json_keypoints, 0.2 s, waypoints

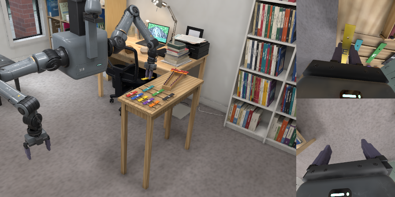R 333 -507 855, 0 0 -100, 0 100 0, 94. L 62 568 882, 1 -17 -98, 99 12 -1, 24. Base. Camera 1458 -890 1808, -60 63 -49, 70 71 6
{"right": {"points": [332.9, -506.5, 974.7, 332.9, -563.5, 854.7, 332.9, -449.5, 854.7]}, "left": {"points": [60.0, 588.9, 1000.4, 83.5, 570.7, 882.1, 39.7, 565.3, 882.4]}, "base": [0.0, 0.0, 0.000]}

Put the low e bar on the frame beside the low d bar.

{"right": {"points": [332.9, -506.6, 974.5, 332.8, -563.6, 854.5, 332.9, -449.6, 854.5]}, "left": {"points": [62.3, 599.0, 1010.9, 80.0, 579.6, 892.6, 46.0, 576.6, 892.9]}, "base": [-0.1, 0.0, 0.000]}
